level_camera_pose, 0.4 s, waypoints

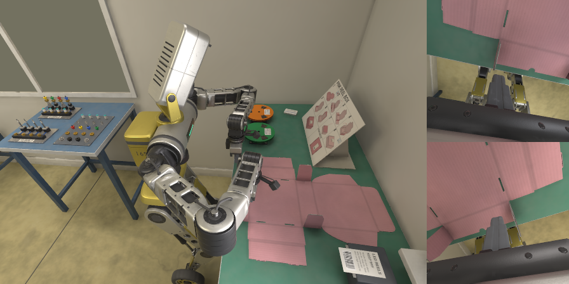R 82 735 524, 1 100 4, -30 4 -95, 0. L 48 733 732, 1 100 -1, -16 0 -99, 0. Base. Camera 858, -5 64 76, 100 8 0
R520684381501600504470504405000 L512683433501600499484500401000 B500500500

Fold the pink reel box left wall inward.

R536690383501600502444502417000 L508692436500600500485500401000
